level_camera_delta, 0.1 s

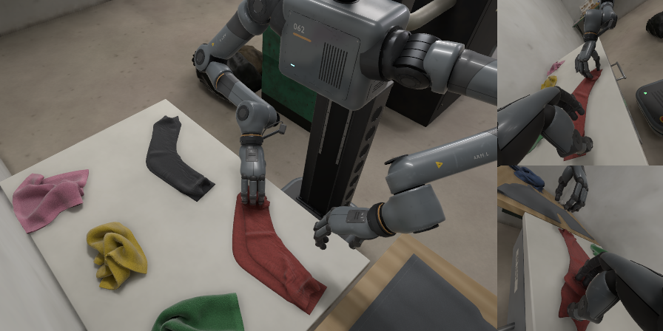R 22 802 621, 0 97 -24, -2 -24 -97, 44, tips 17 16 124, 26 77 125, 6 77 124, -15 77 121. L 205 710 420, 0 100 0, 92 0 -40, 43, tips 16 -17 124, 26 -76 125, 6 -77 125, -15 -77 121. Base. Camera 953, 0 74 67, 100 0 0

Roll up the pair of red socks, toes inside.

R500504500500500500499t500500500i500500500m500500500r500499500 L500500500500500500501t500500500i500500500m500499500r500500500 B500500500
